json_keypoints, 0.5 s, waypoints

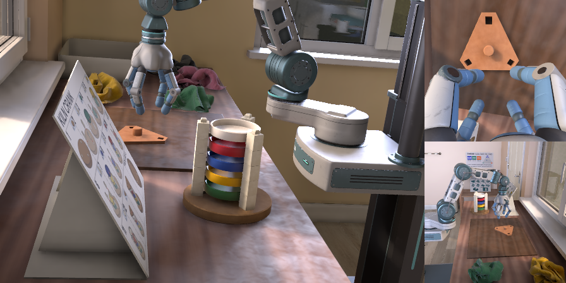R 580 2 118, -1 0 -100, -84 55 1, 65, tips 0 -39 158, 47 0 158, 0 45 158, -43 0 158. Camera 650 1476 509, -15 -94 -31, -99 13 9
{"arm": {"points": [580.6, 2.3, 238.2, 615.3, -20.9, 117.9, 544.2, 25.6, 118.4], "thumb": [0.0, -39.2, 158.1], "index": [47.1, 0.0, 157.9], "middle": [0.0, 44.7, 158.0], "ring": [-42.7, 0.0, 157.9]}}

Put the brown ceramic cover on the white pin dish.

{"arm": {"points": [606.3, -51.4, 197.3, 633.7, -69.8, 77.3, 578.5, -33.6, 77.3], "thumb": [0.0, -31.7, 156.3], "index": [33.4, 0.0, 156.3], "middle": [0.0, 30.5, 156.4], "ring": [-29.4, 0.0, 156.3]}}
